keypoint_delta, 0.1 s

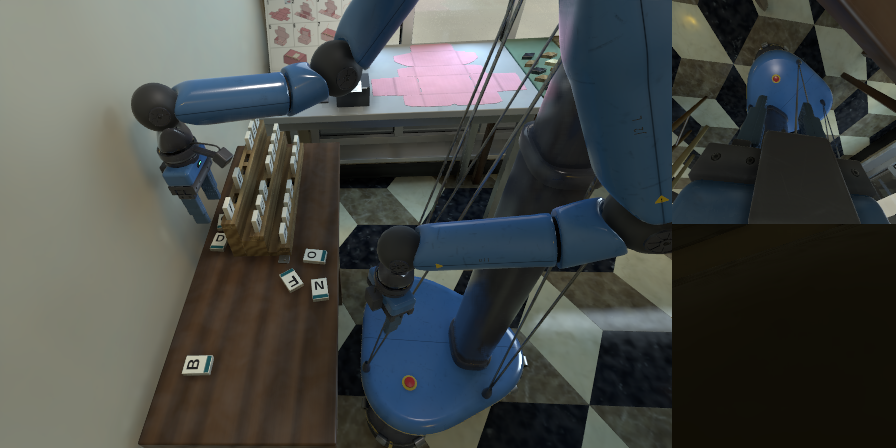R -293 513 540, 6 100 0, 8 0 100, 60. L 64 685 373, -7 100 2, -40 -4 92, 44. Base. Camera 1489, -4 73 68, 100 5 0

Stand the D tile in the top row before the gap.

R500537501499500498500501498 B500500500
